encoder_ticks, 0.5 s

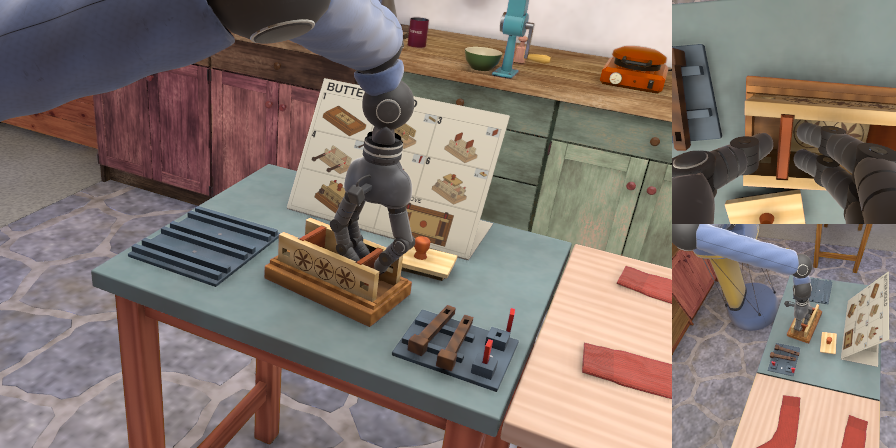R joints -9 115 -8 101 -66 21 31, 564 -769 86, 1 2 -100, 28 96 2, 22, tips 0 -23 176, 15 22 178, -15 22 178. Torso joints 573. Base. Camera -415 -999 652, 85 26 -45, 32 -95 7
1945,3355,1955,3193,1292,2289,2405,22,0,-23,176,15,22,178,-15,22,178,573,0,0,2048

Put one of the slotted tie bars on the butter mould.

2002,3373,1923,3188,1265,2316,2380,27,0,-26,176,15,24,178,-15,24,178,573,0,0,2048
